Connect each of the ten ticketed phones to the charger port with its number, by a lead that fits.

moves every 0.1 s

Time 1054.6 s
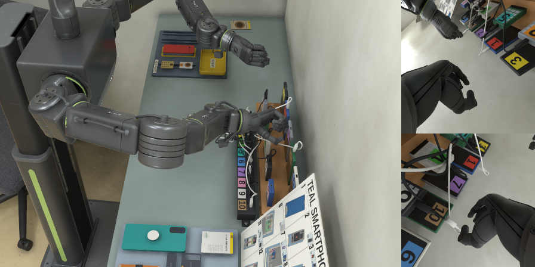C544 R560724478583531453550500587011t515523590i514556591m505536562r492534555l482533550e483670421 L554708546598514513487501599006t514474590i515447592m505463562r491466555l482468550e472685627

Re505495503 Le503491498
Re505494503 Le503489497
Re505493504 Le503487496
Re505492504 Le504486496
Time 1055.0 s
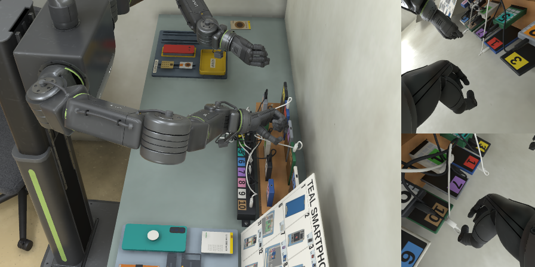C544 R560724478583531453550500587011t515523590i514556591m505536562r492534555l482533550e484668422 L554708546598514513487501599006t514474590i515447592m505463562r491466555l482468550e473682627

Re505492504 Le504487496
R499499499e504493504 Le503487497
Re503494504 Le503489497
Re503495503 L498499499e503491497
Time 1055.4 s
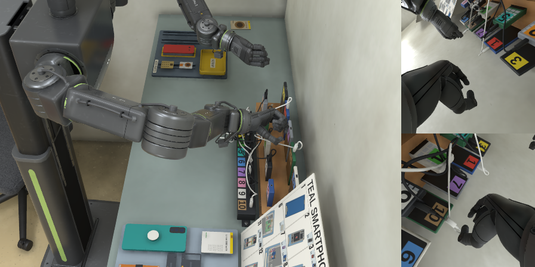C544 R560724478583531453550500587011t515523590i514556591m505536562r492534555l482533550e486665423 L554709546598514513487501599006t514474590i515447592m505463562r491466555l482468550e473677626

Re502496503 Le502494497
hold
hold
hold
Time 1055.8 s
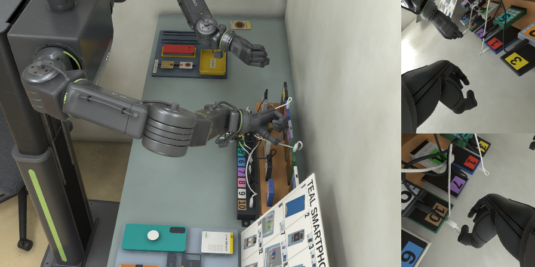C544 R560724478583531453550500587011t515523590i514556591m505536562r492534555l482533550e486664423 L553709546598514513487501599006t514474590i515447592m505463562r491466555l482468550e474676625

hold
R499498498500496500500 L501495488
R498498497500492500500e492505486 L504491475
R498498495500486499500 L507489458
R498499493500482499500 L509491447e539500463
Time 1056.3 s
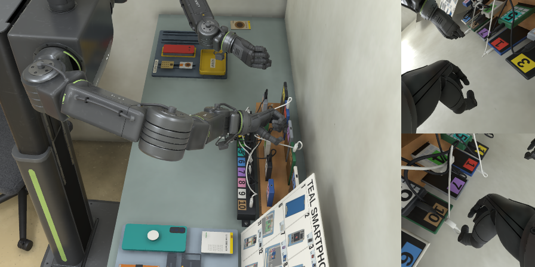C544 R560724478586531459543500590011t515523590i514556591m505536562r492534555l482533550e484665420 L555707540598514513487501599006t514474590i515447592m505463562r491466555l482468550e478676622

R498499492500478499500 L510498440e543501453
R498499492500476499500 L510505438
R497499492500475499500 L509514439501501500500
R498499491500476499500 L508520443
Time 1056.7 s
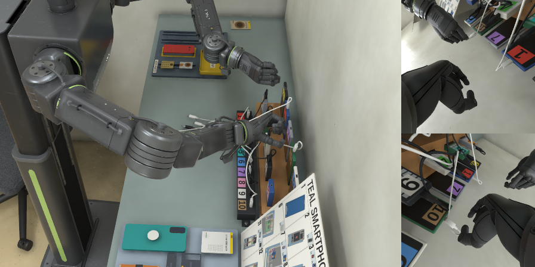C544 R560724476594530482519500598011t515523590i514556591m505536562r492534555l482533550e478667411 L559708521598514513487500599006t514474590i515447592m505463562r491466555l482468550e492678606

R498500493499483500500 L507523451
L505522461
L503516476
hold
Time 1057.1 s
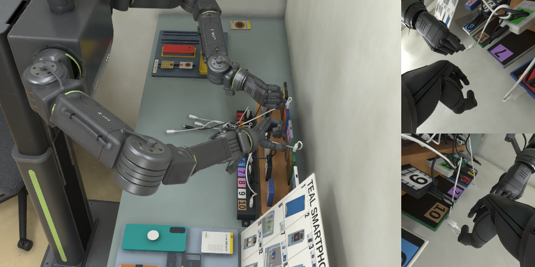C544 R560724475595530496505501600011t515523590i514556591m505536562r492534555l482533550e474671406 L561715506598514513487499599006t514474590i515447592m505463562r491466555l482468550e498684593

hold
hold
R498499500
L499499500
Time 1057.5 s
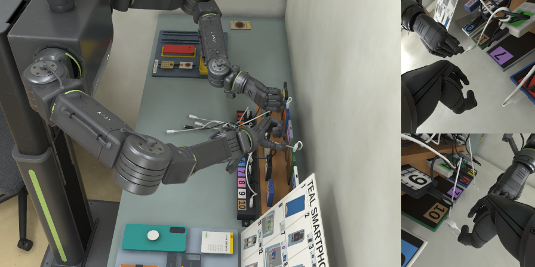C544 R560724475595530496504501600011t515523590i514556591m505536562r492534555l482533550e474671406 L562716506598514513487500599006t514474590i515447592m505463562r491466555l482468550e498684592

hold
hold
R499498502 L499499501
hold
